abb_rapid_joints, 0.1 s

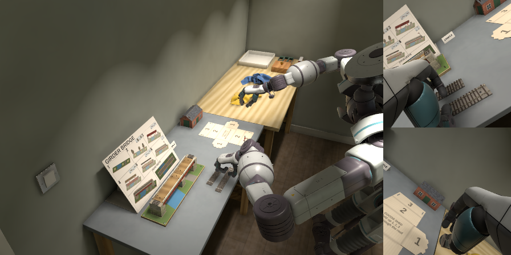R joints 101 95 -90 130 28 -51 66, 609 -499 1023, 30 -16 -94, 94 -12 32, 14, tips 21 41 153, 30 75 154, 5 75 154. L joints 97 42 -95 122 32 -71 77, 643 33 887, 5 -1 -100, -97 22 -5, 8, tips 24 -38 133, 26 -78 135, 9 -55 93. Torso joints 475. Camera 504 1187 1939, 22 -81 -55, -97 -25 -2
T_ROB_R: MoveAbsJ [101.1,95.1,-90.2,129.7,28.5,-50.6,66.1], vmax, fine, tool0;
T_ROB_R: g_MoveTo 14.0;
T_ROB_R: Set_thumb [21.1,40.6,153.2];
T_ROB_R: Set_index [30.1,74.9,154.4];
T_ROB_R: Set_middle [5.3,75.1,154.0];
T_ROB_L: MoveAbsJ [96.9,42.3,-95.0,121.8,31.5,-71.0,77.5], vmax, fine, tool0;
T_ROB_L: g_MoveTo 7.8;
T_ROB_L: Set_thumb [24.3,-38.2,132.9];
T_ROB_L: Set_index [26.5,-78.4,135.3];
T_ROB_L: Set_middle [8.6,-54.5,92.8];
Set_torso [475.0];

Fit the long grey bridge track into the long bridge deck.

T_ROB_R: Set_thumb [21.0,40.7,153.2];
T_ROB_R: Set_index [30.1,75.2,154.4];
T_ROB_L: MoveAbsJ [96.7,42.3,-95.1,121.5,31.3,-70.8,77.5], vmax, fine, tool0;
T_ROB_L: g_MoveTo 8.0;
T_ROB_L: Set_thumb [24.3,-38.1,132.9];
T_ROB_L: Set_index [26.4,-78.7,134.7];
T_ROB_L: Set_middle [8.8,-54.6,93.2];
